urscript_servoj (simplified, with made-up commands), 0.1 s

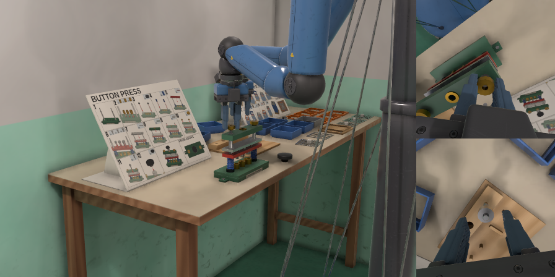R joints 13 25 65 0 -90 -148, 569 -327 117, 0 0 -100, -71 -70 0, 50. L joints -25 -6 114 0 -109 160, 363 85 170, 0 0 -100, 71 71 0, 25. Torso joints 829. Base. Camera -395 1359 502, 53 -81 -25, -83 -55 0
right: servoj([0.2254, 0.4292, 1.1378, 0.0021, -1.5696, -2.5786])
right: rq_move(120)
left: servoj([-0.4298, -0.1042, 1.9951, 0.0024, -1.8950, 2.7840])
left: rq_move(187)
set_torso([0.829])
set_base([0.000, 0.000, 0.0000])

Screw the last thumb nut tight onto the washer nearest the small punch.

left: servoj([-0.4296, -0.1070, 1.9812, 0.0023, -1.8776, 2.7836])
left: rq_move(210)
set_base([0.000, 0.000, -0.0001])
